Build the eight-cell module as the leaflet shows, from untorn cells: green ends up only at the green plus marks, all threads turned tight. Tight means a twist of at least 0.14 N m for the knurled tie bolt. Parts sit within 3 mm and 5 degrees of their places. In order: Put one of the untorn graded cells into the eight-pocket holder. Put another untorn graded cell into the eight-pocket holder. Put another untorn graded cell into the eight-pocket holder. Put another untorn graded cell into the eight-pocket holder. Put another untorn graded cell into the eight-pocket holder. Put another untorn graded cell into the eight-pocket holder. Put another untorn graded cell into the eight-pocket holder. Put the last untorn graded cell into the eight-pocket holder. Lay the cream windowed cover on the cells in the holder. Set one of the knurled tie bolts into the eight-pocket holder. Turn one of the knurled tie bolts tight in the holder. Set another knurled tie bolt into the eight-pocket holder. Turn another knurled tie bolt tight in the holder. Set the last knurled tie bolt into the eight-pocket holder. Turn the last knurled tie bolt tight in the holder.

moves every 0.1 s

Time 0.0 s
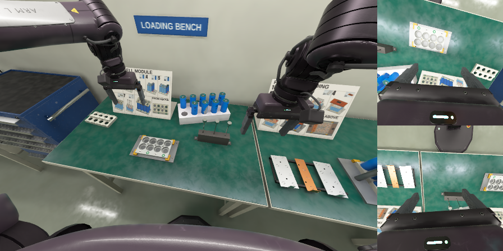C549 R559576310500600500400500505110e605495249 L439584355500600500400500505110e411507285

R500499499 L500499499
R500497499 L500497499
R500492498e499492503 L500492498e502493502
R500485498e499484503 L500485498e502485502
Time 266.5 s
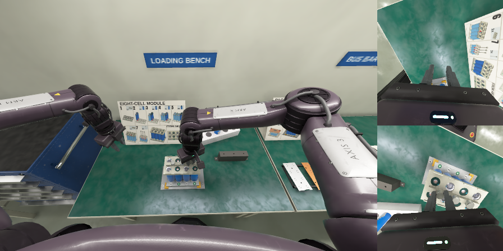C549 R504644316500600500411500454019e572549303 L418633331500600500532500595031e382536271

R501499498500510500500
R501499499500507500500
R501499499500504500500
hold
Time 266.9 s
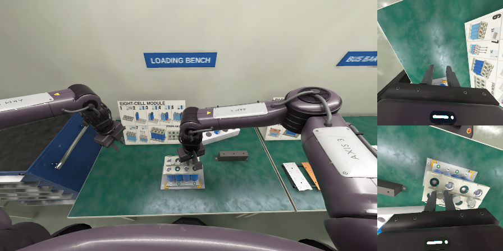C549 R504644316500600500407500464019e572548304 L418632331500600500532500595031e382536271

hold
R501499499500501500511
hold
hold
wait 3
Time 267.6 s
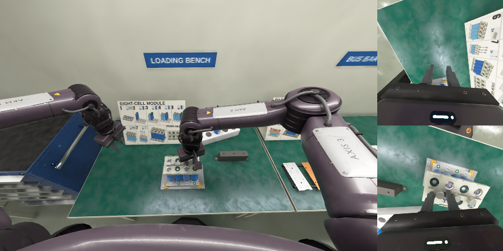C549 R504644316500600500406500465030e572548304 L418632331500600500532500595031e382536271

R501490498e500490500
R502474498e500475498
R513467498e510473495
R530470497e527472489
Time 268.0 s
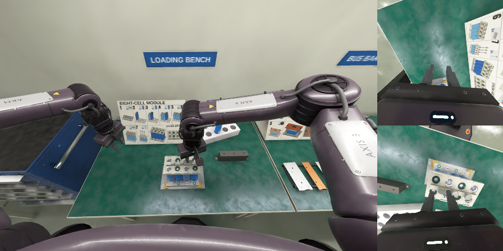C549 R506635316500600500406500465030e575540302 L418632331500600500532500595031e382536271

R543476497e535472484
R548481496e540480481
R545484497e538489481
R538488497e531494483
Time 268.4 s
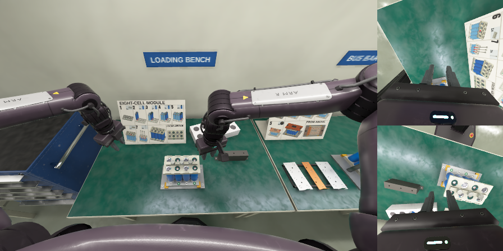C549 R525625315499600500406499465030e591530294 L418631331500600500532500595031e382536271

R525491497
R511496498
hold
hold
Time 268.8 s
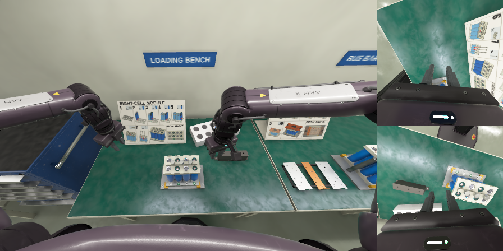C549 R532624315500600500406500465030e597530291 L418632331500600500532500595031e382536271

hold
hold
hold
hold
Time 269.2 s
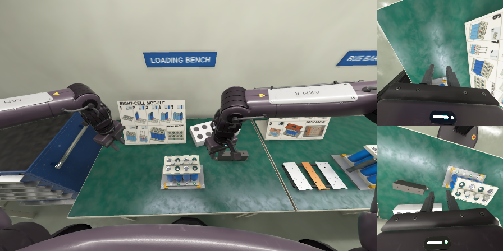C549 R532624315500600500406500465030e597530291 L418632331500600500532500595031e382536271

hold
hold
hold
R501499499
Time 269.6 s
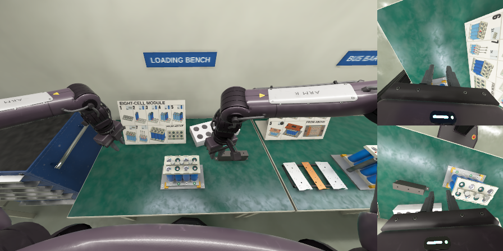C549 R532624315500600500406500465030e597530291 L418632331500600500532500595031e382536271

hold
hold
hold
hold
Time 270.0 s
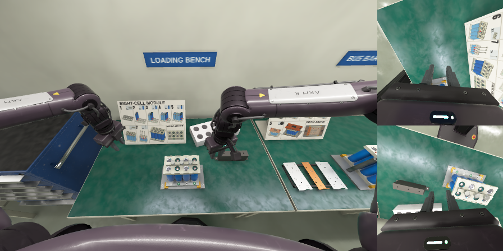C549 R532624315500600500406500465030e597530291 L418632331500600500532500595031e382536271

done
